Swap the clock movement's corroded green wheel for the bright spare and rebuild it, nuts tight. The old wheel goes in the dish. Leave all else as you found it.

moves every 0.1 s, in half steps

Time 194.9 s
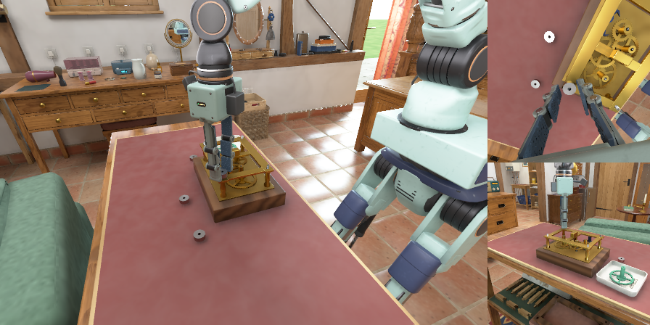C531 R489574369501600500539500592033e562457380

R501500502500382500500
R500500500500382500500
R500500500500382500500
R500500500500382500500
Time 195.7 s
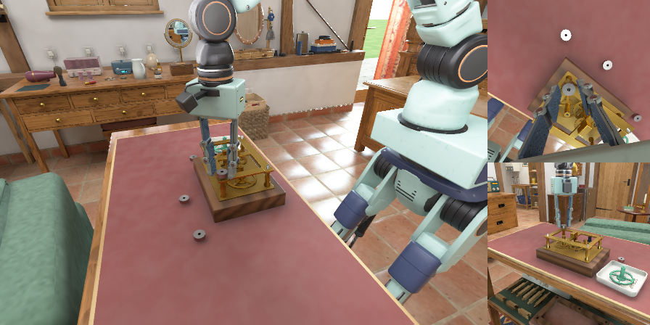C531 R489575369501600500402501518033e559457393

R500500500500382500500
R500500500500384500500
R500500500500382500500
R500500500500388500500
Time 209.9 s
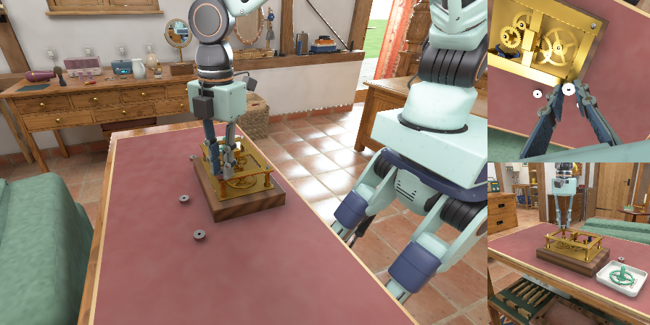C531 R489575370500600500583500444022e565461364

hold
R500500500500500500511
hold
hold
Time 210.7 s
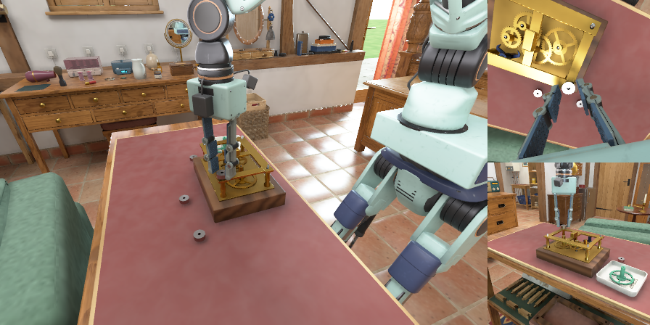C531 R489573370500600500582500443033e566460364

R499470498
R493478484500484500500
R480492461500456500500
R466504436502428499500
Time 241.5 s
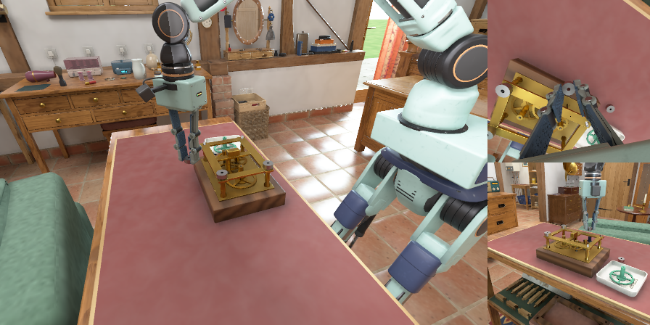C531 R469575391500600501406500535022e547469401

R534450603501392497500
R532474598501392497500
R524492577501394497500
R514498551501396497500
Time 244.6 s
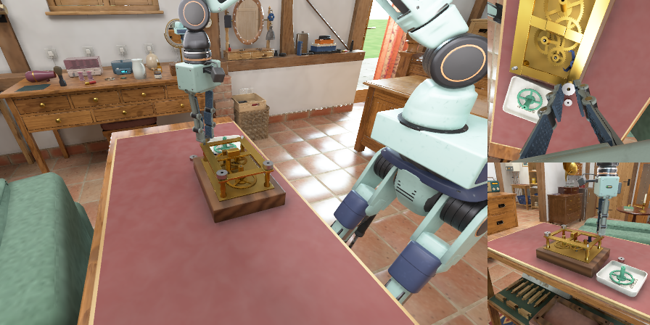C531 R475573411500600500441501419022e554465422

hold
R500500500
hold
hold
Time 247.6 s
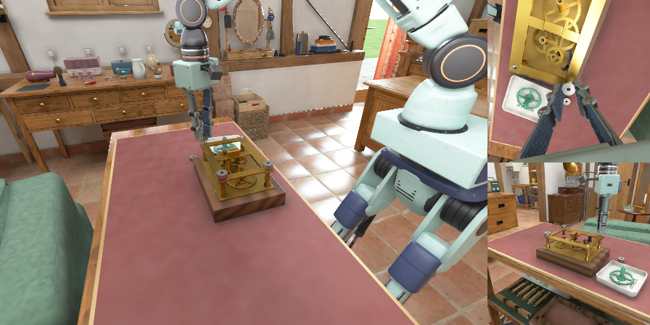C531 R474572410501600500441501419022e553465421

R498508501
R498510501
R500510500
R500508500
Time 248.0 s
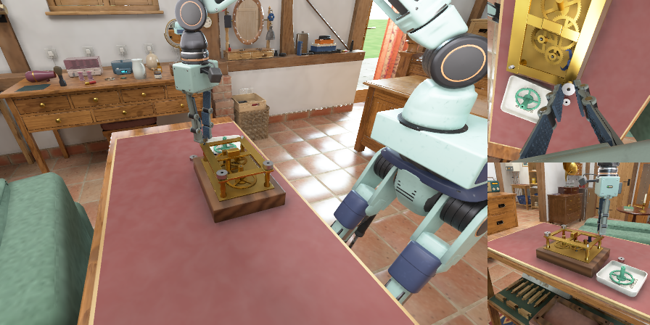C531 R474573410501600500441501419022e553466421

R500500500
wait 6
R500502500
hold
R500506500
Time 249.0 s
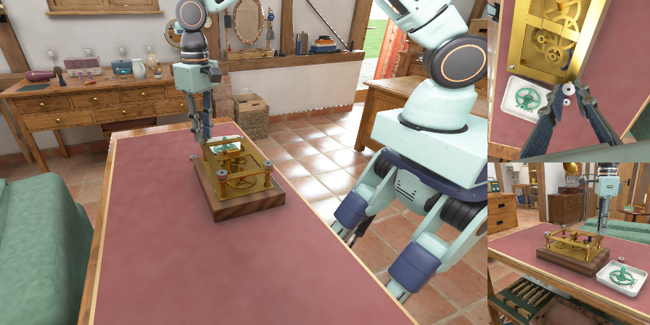C531 R474573410500600500441501419022e553466421

R500508500
R500510500
hold
R500500500
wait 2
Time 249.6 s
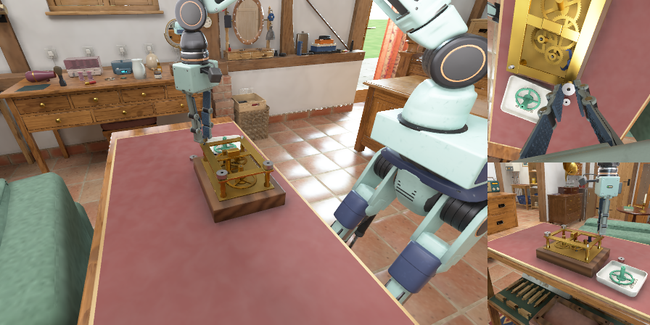C531 R474573410501600500441501419022e553466421

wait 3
R500502500
hold
R500506500
R500508500
R500510500
hold
hold
R500504500
R500498500
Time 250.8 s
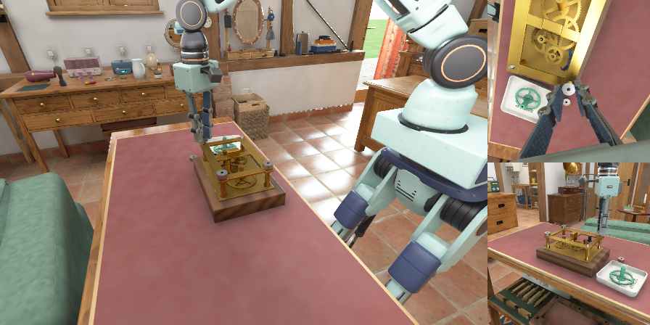C531 R474573410501600500441501419022e553466421

R503496501
R504494500
hold
hold
hold
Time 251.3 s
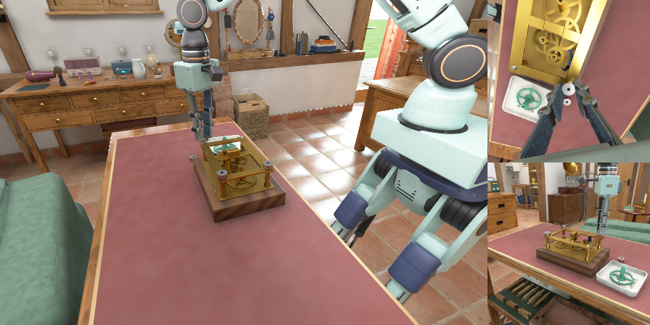C531 R474573410501600500441501419022e553465421

hold
R499502498
R497506499
R498508501
R501510502
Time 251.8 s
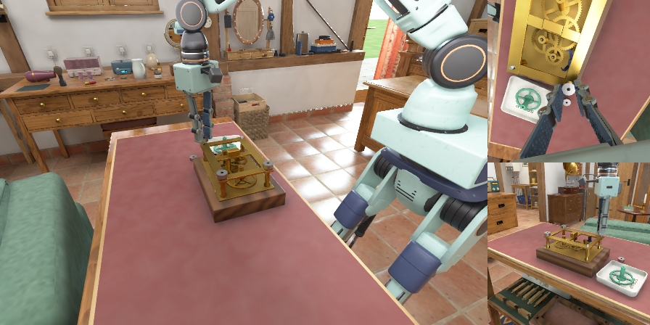C531 R474574410501600500441501419022e553466421

R500510500
R500508500
hold
hold
R499502498500550500500
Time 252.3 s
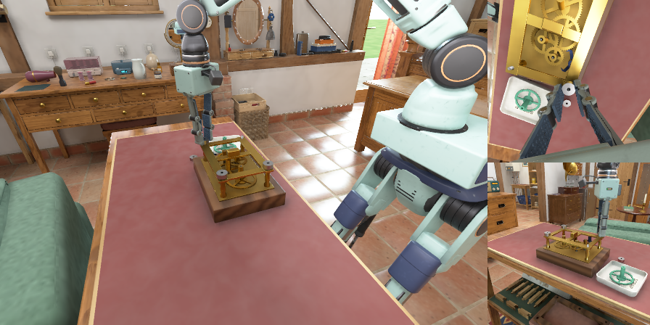C531 R474575410501600500441501419022e552466422

R499502498500598500500
R499502498501618502500
R499502498501618502500
R499502498501618502500
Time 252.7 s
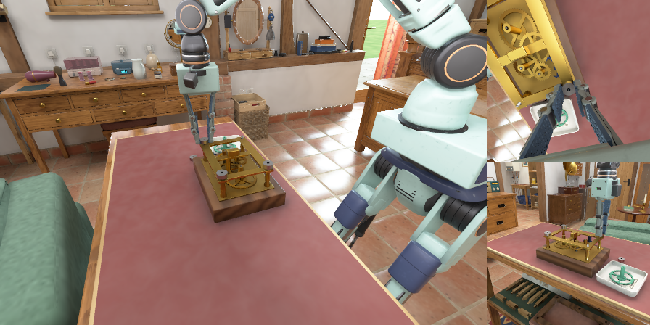C531 R474575410501600501401501487022e552465415

R499502498499618503500
R499502498499618503500
R499502498500618500500
R499502498500618500500
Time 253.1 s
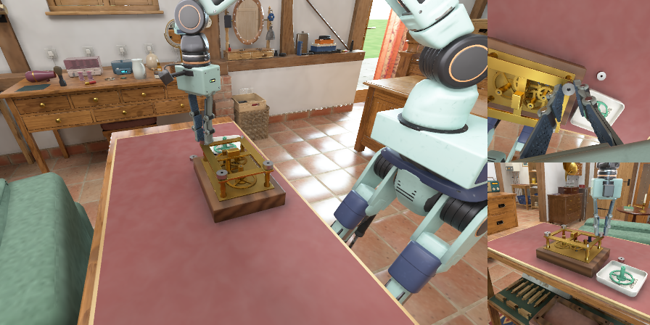C531 R474575410501600501428500569022e552464408

R499502498501618502500
R499502498501618502500
R499502498501618502500
R498502501500618500500
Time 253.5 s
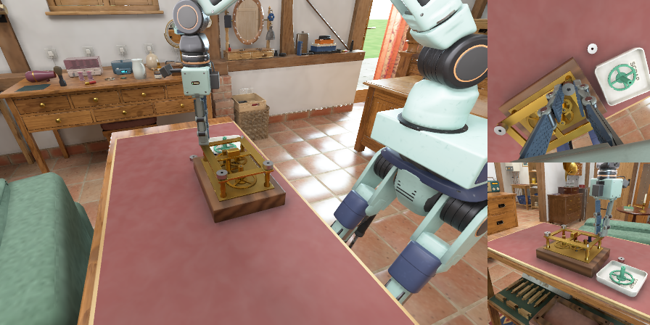C531 R474575410501600501508499600022e551464401

R498502501498618501500
R498502501501618502500
R498502501501618502500
R498502501501620502500
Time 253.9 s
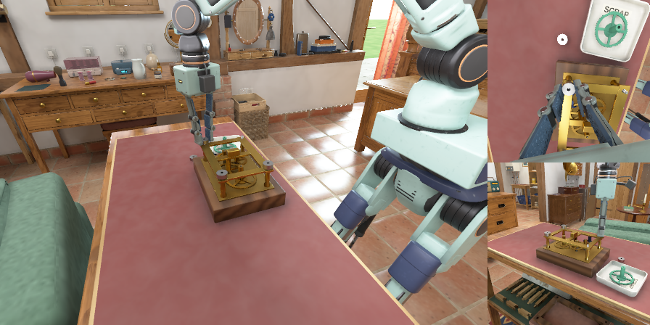C531 R474575410501600500583499556022e551465394

R498502501501618502500
R500502500501618502500
R500502500501614502500
R500502500500596500500
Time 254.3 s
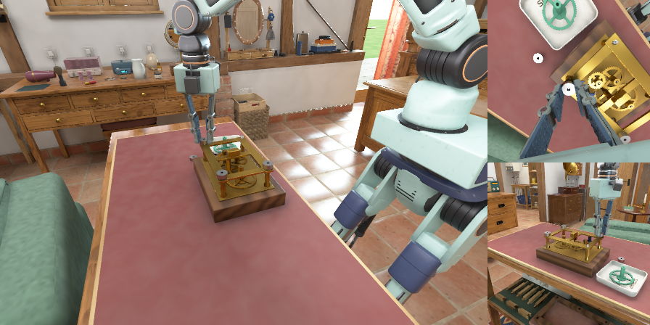C531 R474575411501600500598499482022e550467388

R500502500500572500511
R500502500500540500500
hold
hold
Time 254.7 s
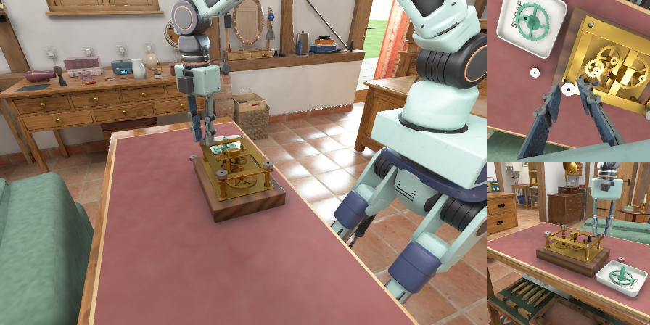C531 R474575411501600500581500441033e550468385

R501500502500490500500
R500498500500450500500
R500496500500406500500
R498496501500386500500
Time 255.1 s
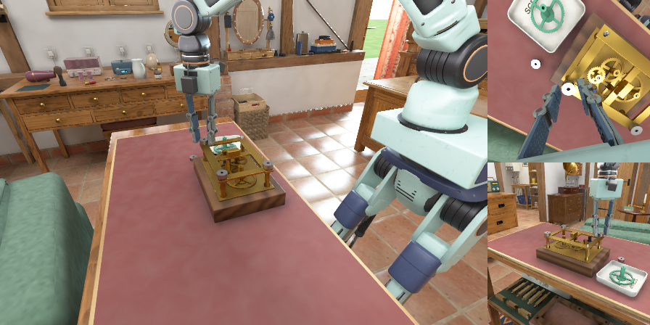C531 R474575411501600500597499474033e550467388

R498498501500384500500
R500500500500380500500
R500500500500380500500
R500500500500382500500
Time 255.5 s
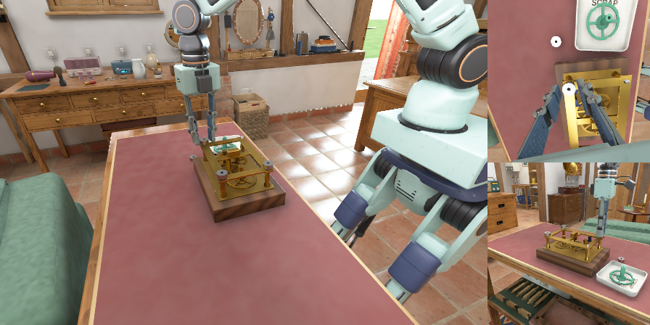C531 R474575411501600500581499559033e551465395

R500500500500382500500
R500500500500382500500
R500500500502382499500
R502500499502384499500
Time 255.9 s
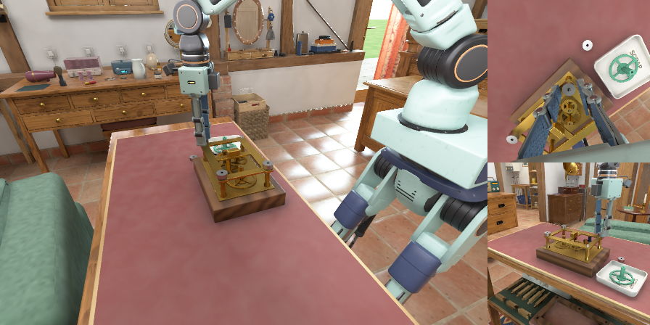C531 R474575410500600501504499600033e552464402

R502500499499384498500
R500500500499382498500
R498500501500382500500
R500500500500382500500
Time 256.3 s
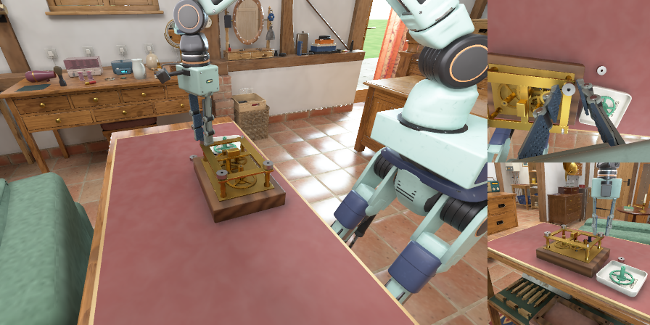C531 R474575410501600501425500566033e552464408

R502500499502382499500
R500502500502382499500
R500502500499382498500
R500500500499382498500
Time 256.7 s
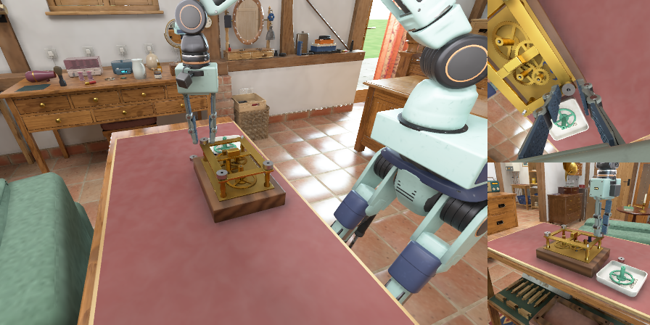C531 R474575410500600501400501494033e552465415

R500500500500386500500
R500500500500410500500
R500500500500436500481
R500500500500462500500
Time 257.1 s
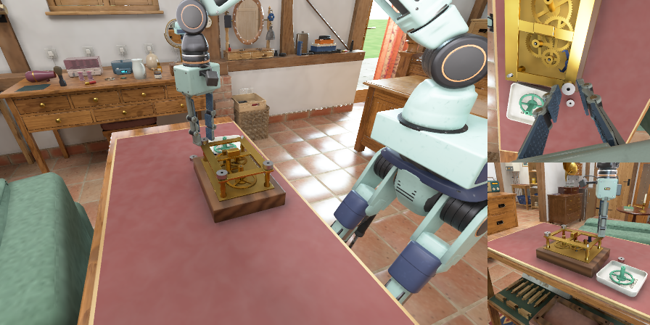C531 R474575410500600501435501424033e553466421

R502500499500492500500
R500500500500544500500
R499500498500592500500
R499500498500616500500
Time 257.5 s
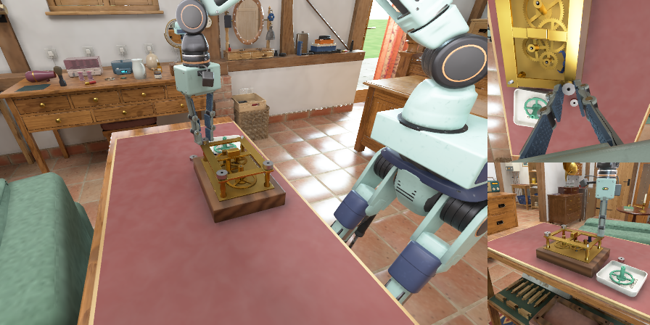C531 R474575410501600501423501436023e552465418

R500500500500620500500
R500500500501618502500
R500500500501616502500
R500500500501618502500
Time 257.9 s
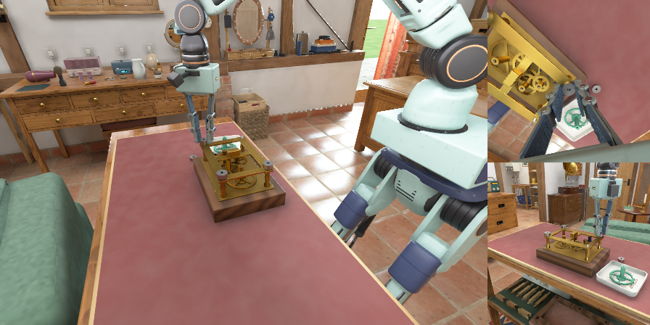C531 R474575410501600501405501531022e552464411

R500500500501618502500
R500500500501620502500
R500500500500618500500
R500500500500616500500
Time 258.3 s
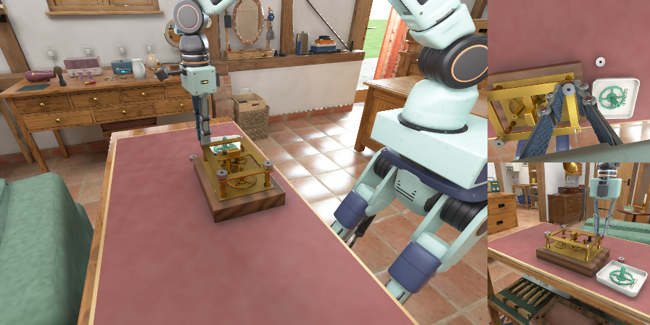C531 R474575410501600500465500594022e552464404

R500500500501618502500
R500500500501618502500
R500500500500618500500
R500500500500618500500
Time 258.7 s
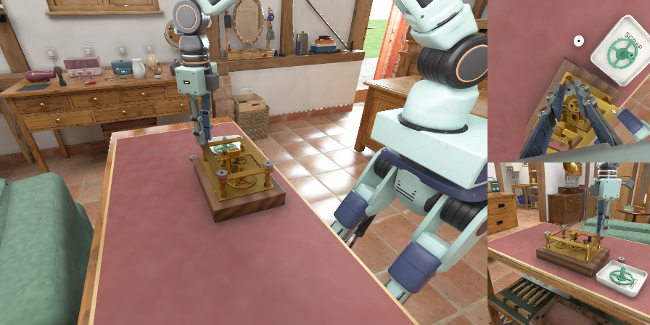C531 R474575411501600501551499586022e551464398

R500500500501618502500
R500500500501618502500
R500500500500618500500
R500500500500618500500
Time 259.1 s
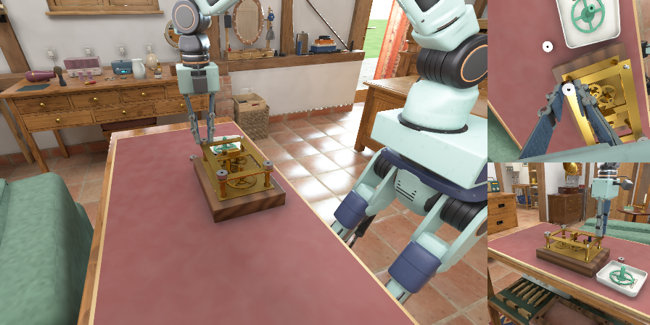C531 R474575411501600500599499515022e550466391

R500502500500614500500
R500502500501596502500
R500502500501572502511
R499500498500538500500
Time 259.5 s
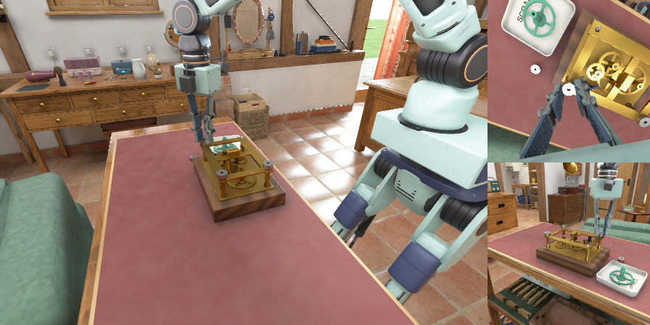C531 R474575411500600500584500446022e550467385

hold
hold
R501500502
hold
hold
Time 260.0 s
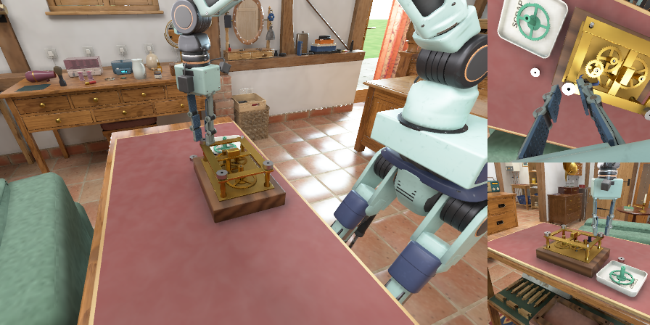C531 R474575411501600500581500442033e550468385

R500502500502452499500
R500502500502402499500
R500500500500382500500
R501498502500382500500
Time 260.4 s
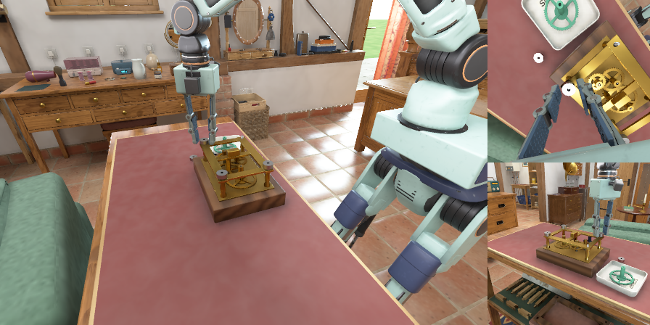C531 R474575411501600501599499485033e550466389

R500498500500382500500
R500500500499382498500
R500500500499382498500
R500500500500382500500
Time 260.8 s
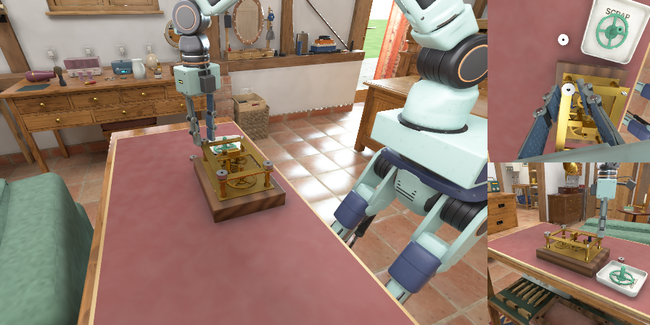C531 R474575411501600501566499575033e551464396

R500500500500382500500
R500500500499384498500
R500500500499382498500
R500500500500382500500
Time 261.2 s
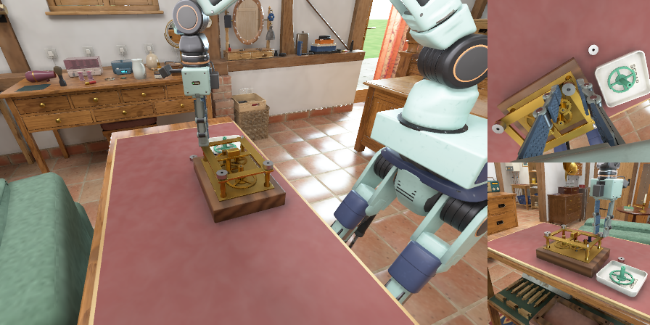C531 R474575410501600500482500598033e552464403

R500500500500382500500
R500500500502382499500
R500500500502382499500
R502500499499382498500
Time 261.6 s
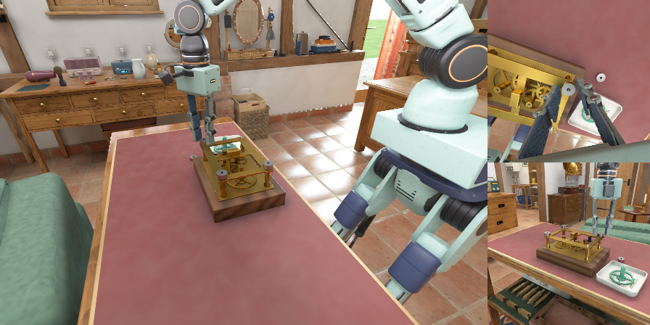C531 R474575410501600501418500557033e552464410

R502500499499384498500
R500500500500384500500
R500502500500382500500
R500502500499386498500
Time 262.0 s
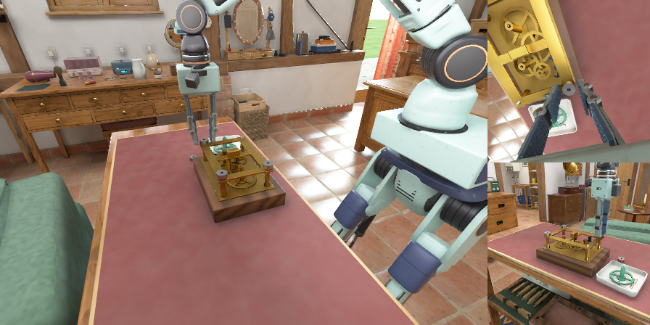C531 R474575410501600501407501462033e552465417

R500500500499408498500
R500498500500436500481
R500500500500462500500
R499502498500490500500
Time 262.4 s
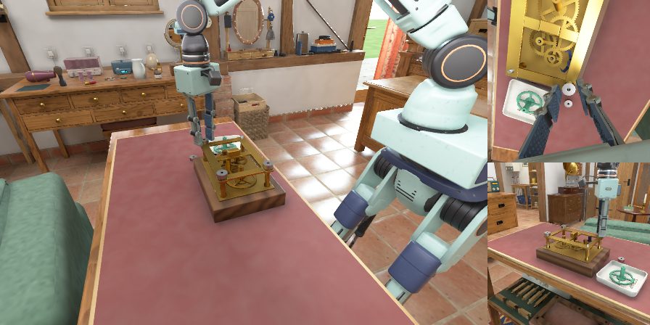C531 R474575410501600500439501421027e552466421

R500502500500544500500
R500500500501592502500
R500500500501614502500
R500500500500618500500
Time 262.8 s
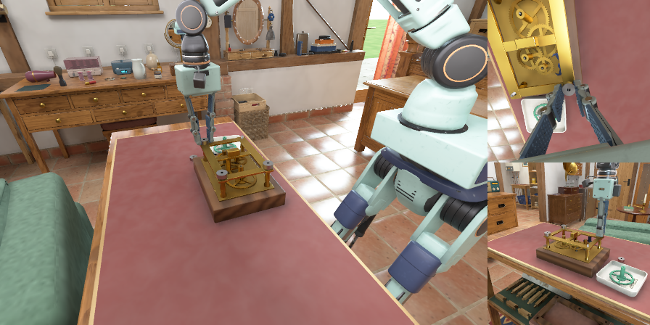C531 R474575410501600501406501465022e552465416

R500500500500618500500
R500500500501618502500
R500500500501620502500
R500500500501620502500
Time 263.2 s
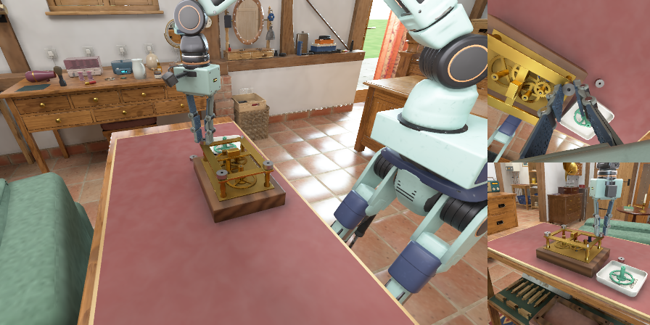C531 R474575410501600501414500551022e552464410

R500500500501620502500
R500500500500618500500
R500500500500618500500
R500500500501618502500
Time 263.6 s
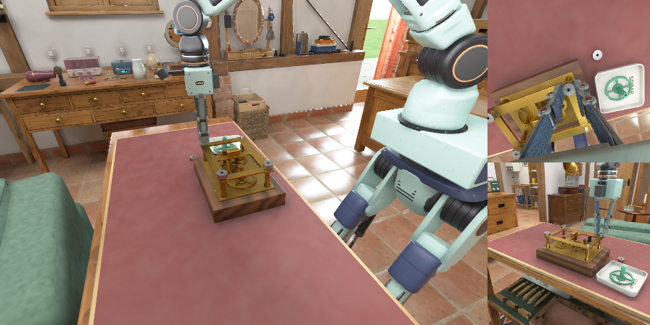C531 R474575410501600500475500597022e551464403

R500500500501616502500
R500500500500616500500
R500500500500620500500
R500500500500618500500
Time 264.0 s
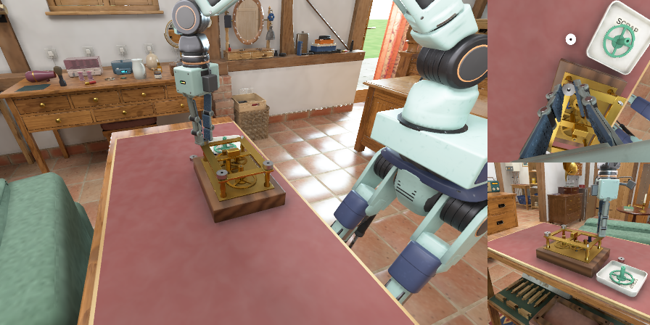C531 R474575411501600500568499573022e551465396

R500500500500618500500
R500500500501616502500
R500500500501620502500
R500500500500616500500
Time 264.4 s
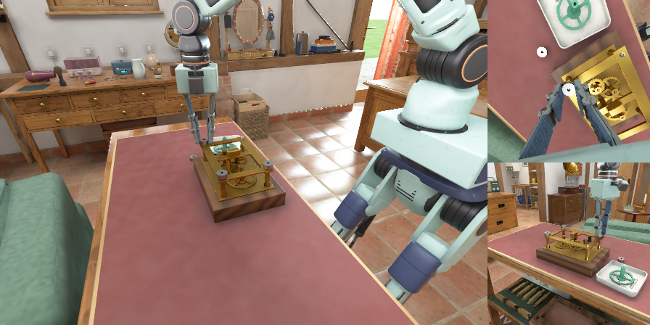C531 R474575411501600500600499492022e550466389

R500500500500596500500
R500500500502570499511
R500500500502540499500
hold
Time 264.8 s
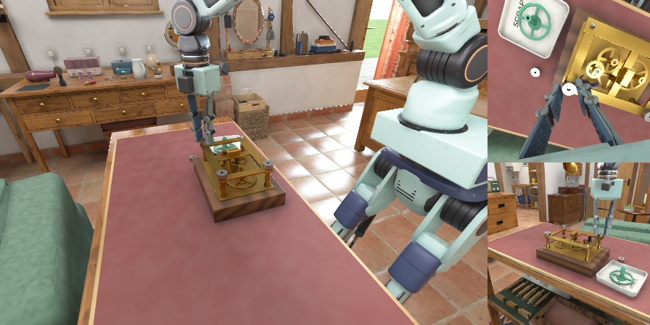C531 R474575411501600501581500442032e549468385

hold
R500500500500490500500
R500500500500450500500
R500500500500406500500
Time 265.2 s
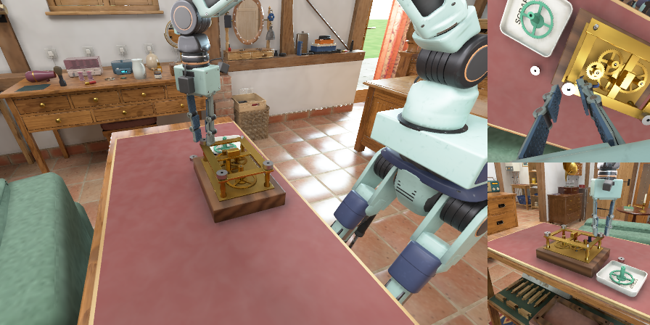C531 R474575411501600501585500447033e550468386

R500500500500384500500
R500500500500382500500
R500500500499382498500
R500500500499382498500
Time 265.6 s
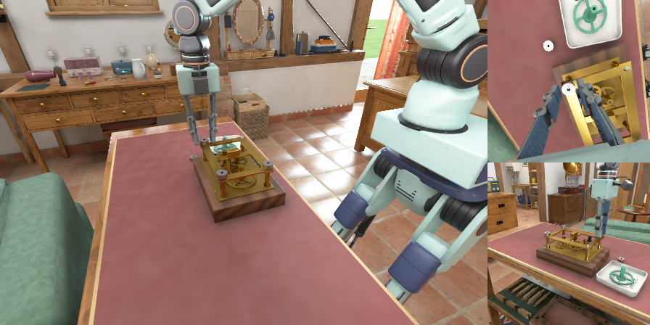C531 R474575411501600501592499540033e550465393

R500498500500382500500
R500498500500382500500
R500500500500382500500
R500502500499384498500
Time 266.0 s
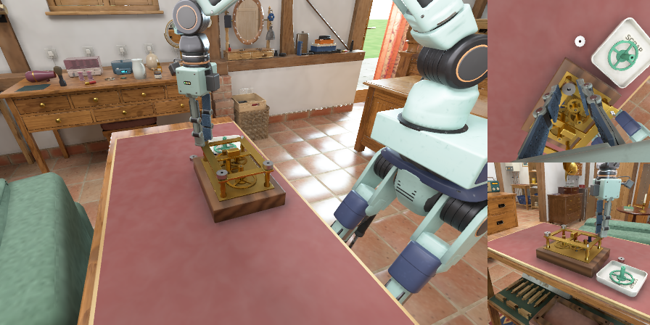C531 R474575410500600501527499596033e551464400

R500500500499382498500
R500500500500382500500
R500500500500382500500
R500500500502382499500
